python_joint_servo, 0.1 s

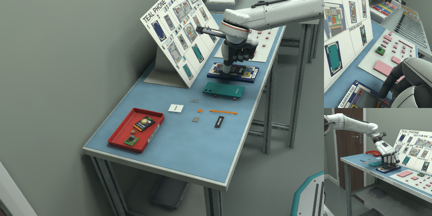R joints -12 6 95 -68 96 83, 604 -35 17, 17 0 -99, 1 -100 1, 26, tips 23 34 155, 24 99 157, 9 63 97, -13 58 87, -32 57 79. Torso joints 281. Base. Camera 300 976 710, 41 -66 -63, -90 -41 -15
arm.servo_j([-0.203, 0.111, 1.659, -1.189, 1.679, 1.441])
arm.gripper.move(0.026)
arm.move_thumb(0.023, 0.034, 0.155)
arm.move_index(0.024, 0.099, 0.157)
arm.move_middle(0.009, 0.063, 0.097)
arm.move_ring(-0.013, 0.058, 0.087)
arm.move_little(-0.032, 0.057, 0.079)
torso.move(0.281)
base.move(0.000, 0.000, 0.000)

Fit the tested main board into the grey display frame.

arm.servo_j([-0.202, 0.110, 1.655, -1.190, 1.684, 1.436])
arm.move_middle(0.009, 0.062, 0.104)
arm.move_ring(-0.014, 0.058, 0.090)
arm.move_little(-0.031, 0.057, 0.081)
